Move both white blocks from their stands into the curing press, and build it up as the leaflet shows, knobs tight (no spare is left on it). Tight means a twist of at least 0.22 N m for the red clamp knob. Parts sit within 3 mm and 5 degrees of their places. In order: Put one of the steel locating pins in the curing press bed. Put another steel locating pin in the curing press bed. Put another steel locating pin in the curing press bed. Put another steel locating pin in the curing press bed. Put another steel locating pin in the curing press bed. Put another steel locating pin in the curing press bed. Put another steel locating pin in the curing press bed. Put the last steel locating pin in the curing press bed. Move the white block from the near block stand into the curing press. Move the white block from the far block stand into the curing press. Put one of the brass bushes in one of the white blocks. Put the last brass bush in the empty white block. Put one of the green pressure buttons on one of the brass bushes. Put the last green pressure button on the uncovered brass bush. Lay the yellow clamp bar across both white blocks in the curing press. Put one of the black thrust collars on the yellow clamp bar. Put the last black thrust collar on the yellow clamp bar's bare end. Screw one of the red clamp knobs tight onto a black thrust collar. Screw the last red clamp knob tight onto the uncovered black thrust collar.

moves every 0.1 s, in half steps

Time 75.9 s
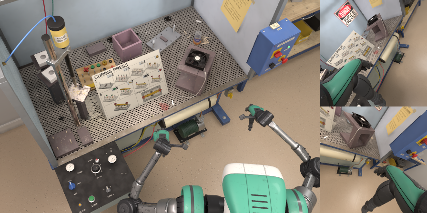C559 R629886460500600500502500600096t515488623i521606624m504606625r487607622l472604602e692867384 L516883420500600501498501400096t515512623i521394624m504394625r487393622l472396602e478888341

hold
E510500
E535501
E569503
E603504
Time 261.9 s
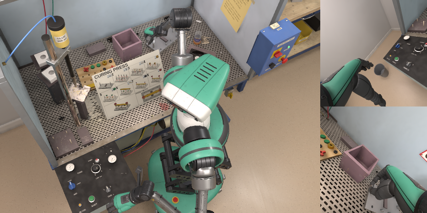C559 R495904607496600503436495576000t515538624i516557625m507545563r490542556l478542551e532789543 L470876342499600500598501518096t515512623i521394624m504394625r487393622l472396602e557880320

R571540546502540499500e443528515
R565550545500538500500e450540525
R562560542500536500500e458552531
R550562534502530499500e464554532
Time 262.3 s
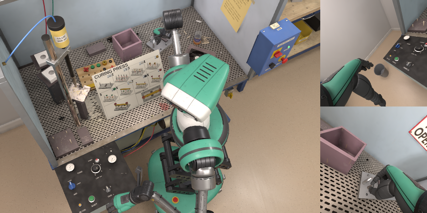C559 R508914616497600504458495591000t515538624i516557625m507545563r490542556l478542551e523797548 L470876342499600500598501518096t515512623i521394624m504394625r487393622l472396602e557880320

R535558521502520499500e473550527
R517546512502512499500
R508534504
R504522502
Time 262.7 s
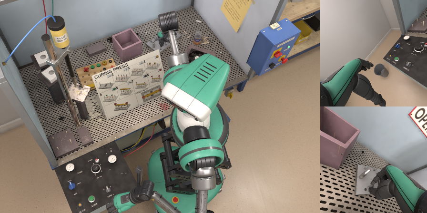C559 R513923619498600504468495595000t515538624i516557625m507545563r490542556l478542551e519805552 L470876342499600500598501518096t515512623i521394624m504394625r487393622l472396602e557880320

R500512500
hold
hold
hold
R500502497
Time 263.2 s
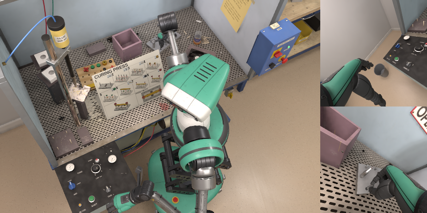C559 R513925619499600505468495595000t515538624i516557625m507545563r490542556l478542551e518806553 L470876342499600500598501518096t515512623i521394624m504394625r487393622l472396602e557880320

R501504494
R500506497
R500506500
R501508502
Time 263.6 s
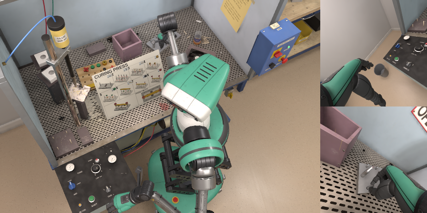C559 R513927619498600505468495595000t515538624i516557625m507545563r490542556l478542551e518807553 L470876342499600500598501518096t515512623i521394624m504394625r487393622l472396602e557880320

R501508502
R501508502
R501506502
hold
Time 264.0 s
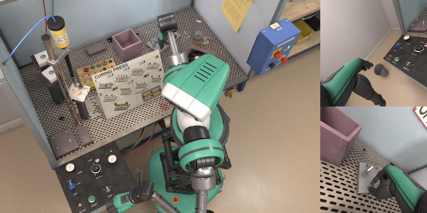C559 R514928619498600505468495595000t515538624i516557625m507545563r490542556l478542551e518809554 L470876342499600500598501518096t515512623i521394624m504394625r487393622l472396602e557880320

hold
hold
R502506499
R500510497
R499514498
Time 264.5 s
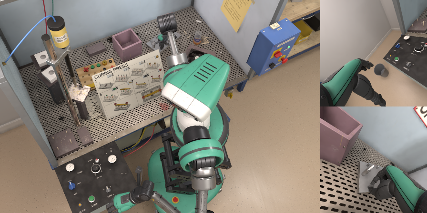C559 R514929619499600505468495595000t515538624i516557625m507545563r490542556l478542551e517810554 L470876342499600500598501518096t515512623i521394624m504394625r487393622l472396602e557880320

R500512500t502510497i501491497
R500510500t501503499i501497499
Rt500499500i500501500
Rt500499500i500501500
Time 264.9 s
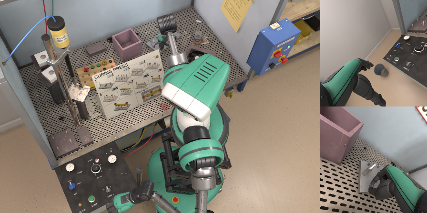C559 R514931619498600505468495595000t515537624i516558626m507545563r490542556l478542551e517811555 L470876342499600500598501518096t515512623i521394624m504394625r487393622l472396602e557880320

Rt500498500i500501500
Rt500498500i500502500
Rt500494500i499505500m500500502r500499502l500499501
Rm500499505r500497503l500500503
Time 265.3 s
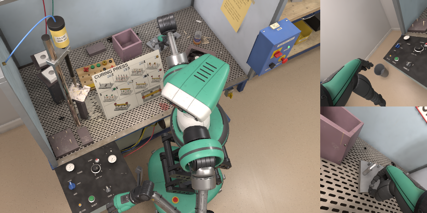C559 R514931619498600505468495595006t515532624i515563626m507544564r490542557l478542552e517811555 L470876342499600500598501518096t515512623i521394624m504394625r487393622l472396602e557880320

Ri499502500m500499504r500499506l500499504
R500498500m500497505r500499504l501498506
R500496500m499498504r500500503
R500488500r500500502l500500502
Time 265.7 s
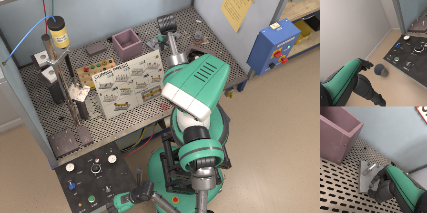C559 R514931619498600505468495595008t515530624i515564626m507542570r490540562l478540557e517811555 L470876342499600500598501518096t515512623i521394624m504394625r487393622l472396602e557880320

R500476500t500499500i500501500m500500502r500500502l500500502
R500456500m500501502r500500502
R502446499r500500502
R502458499i500499500r500500502e492472481
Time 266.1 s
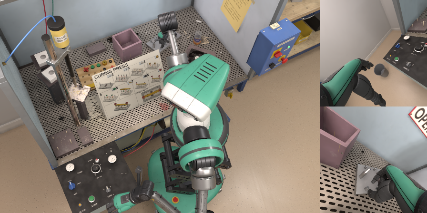C559 R514922619498600505468495595009t515529624i515565626m506542572r490540565l478540559e518805552 L470876342499600500598501518096t515512623i521394624m504394625r487393622l472396602e557880320

Rm500501501e472494487
Rm500501501l501499500e458510490
Rm500501501e457514491
R498500501m500501501e456518490
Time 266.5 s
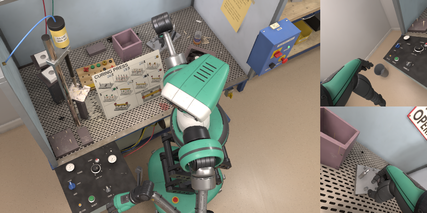C559 R514921619499600505468495595009t515529624i515564626m506543573r490540566l479539559e511805550 L470876342499600500598501518096t515512623i521394624m504394625r487393622l472396602e557880320

Re456518490
Re458520490
Re457522488
R499476498t500495500i500505500e464504481
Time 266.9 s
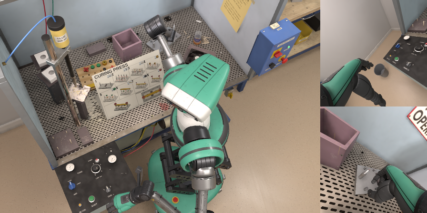C559 R514921619499600505468495595010t515529624i515564626m506544574r490540566l479539559e503809547 L470876342499600500598501518096t515512623i521394624m504394625r487393622l472396602e557879320

R500438500e478472469
R500404500e493444459
R502390499e501434453
R502386499e505434449
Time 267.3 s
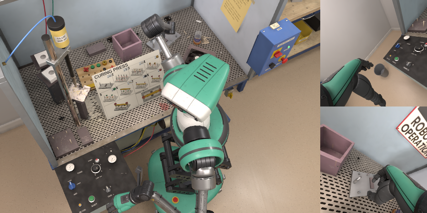C559 R514902619498600505468495595017t515525624i515569626m506544574r490540566l479539559e499801540 L470876342499600500598501518096t515512623i521394624m504394625r487393622l472396602e557880320

R501388502e494448448
R501416502e489470460
R500458500
hold
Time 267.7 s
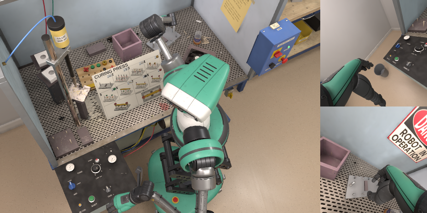C559 R514888619498600505468495595017t515524624i515569626m506544574r490540566l479539559e498793532 L470876342499600500598501518096t515512623i521394624m504394625r487393622l472396602e557879320

hold
hold
hold
hold
R498500501e506496501
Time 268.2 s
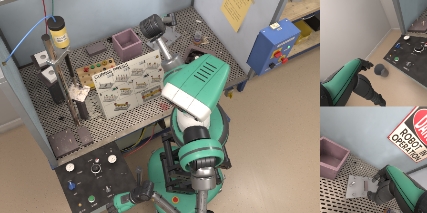C559 R514888619498600505468495595017t515524624i515569626m506544574r490540566l479539559e498793532 L470876342499600500598501518096t515512623i521394624m504394625r487393622l472396602e557880320

R497500503502498499500e513492503
R497500505e518488503
R495500507503496497500e525486505
R493502508503494497500e532486508
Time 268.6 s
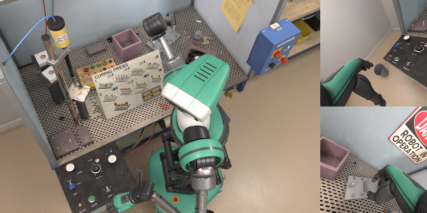C559 R513889620500600506466494594017t515524624i515569626m506544574r490540566l479539559e502791533 L470876342499600500598501518096t515512623i521394624m504394625r487393622l472396602e557879320

R492502509506492498500e539484510
R493502511506494498500e544482510
R492502512505494496500e551482513
R490502510505492496500e557484513
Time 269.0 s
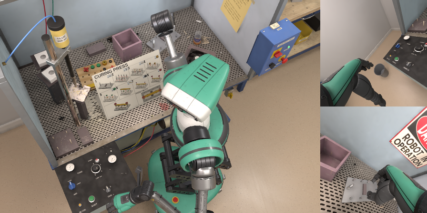C559 R511889622501600509461492592017t515524624i515569626m506544574r490540566l479539559e511788535 L470876342499600500598501518096t515512623i521394624m504394625r487393622l472396602e557880320

R489502512506490495500e564486515
R489502512506490495500e569490516
R488504510503492495500e574494518
R486504509502490493500e576500518
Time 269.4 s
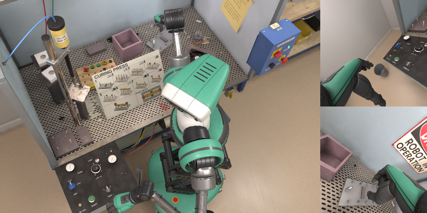C559 R509890624504599513455490589017t515524624i515569626m506544574r490540566l479539559e524786538 L470876342499600500598501518096t515512623i521394624m504394625r487393622l472396602e557880320

R486502509502490493500e580504520
R487502506501488494500e583512520
R485502504498488494500e583520520
R484502503499488493500e582528519
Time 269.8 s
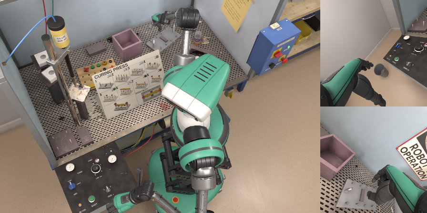C559 R506891626508599513447493585017t515524624i515569626m506544574r490540566l479539559e541788542 L470876342499600500598501518096t515512623i521394624m504394625r487393622l472396602e557879320

R482502497497486493500e581536517
R483500495495484494500e578542517
R484502493493482495500e575550519
R482500491493480495500e571556517
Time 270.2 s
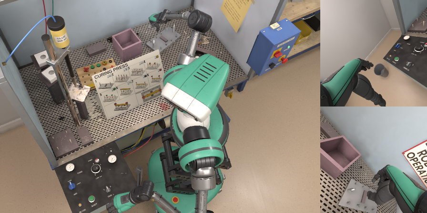C559 R502891624510599511437498578017t515524624i515569626m506544574r490540566l479539559e557796546 L470876342499600500598501518096t515512623i521394624m504394625r487393622l472396602e557880320

R481498489492480496500e564562515
R480498485490478498500e558566515
R481498482492476499500e550570514
R481496482492474499500e543570512
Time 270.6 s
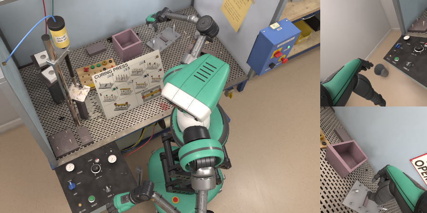C559 R498890621511599507426503567017t515524624i515569626m506544574r490540566l479539559e569809549 L470876342499600500598501518096t515512623i521394624m504394625r487393622l472396602e557880320

R482496481490474500500e534572511
R482492481491474502500e529570510
R484492480493474503500e523570510
R484492480493474503500e516566507
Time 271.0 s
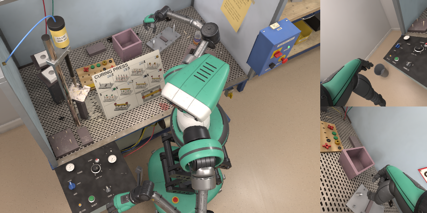C559 R494889617508600503414505551017t515524624i515569626m506544574r490540566l479539559e575824551 L470876342499600500598501518096t515512623i521394624m504394625r487393622l472396602e557880320

R485492481494474505500e509560505
R486492483495476504500e505560506
R487490484497478505500e504554505
R489490486497480505500e500546503
